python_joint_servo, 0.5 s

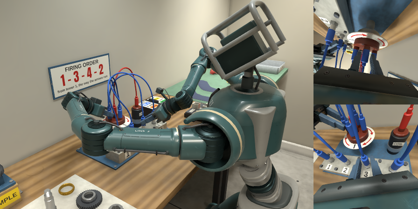R joints 112 21 -115 128 -144 68 106, 457 7 945, 77 29 -56, 36 -93 0, 27. L joints 94 39 -93 67 -35 67 -73, 578 113 985, 1 -83 -55, 100 1 0, 27. Torso joints 307. Base. Camera -213 828 1466, 55 -74 -39, -81 -59 -1
right.servo_j([1.960, 0.375, -1.999, 2.237, -2.507, 1.194, 1.847])
right.gripper.move(0.027)
left.servo_j([1.633, 0.685, -1.619, 1.176, -0.604, 1.166, -1.270])
left.gripper.move(0.027)
torso.move(0.307)
base.move(0.000, 0.000, 0.000)

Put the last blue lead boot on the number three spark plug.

right.servo_j([2.065, 0.438, -1.954, 2.347, -2.399, 1.219, 1.839])
left.servo_j([1.661, 0.731, -1.603, 1.117, -0.591, 1.276, -1.299])
torso.move(0.308)
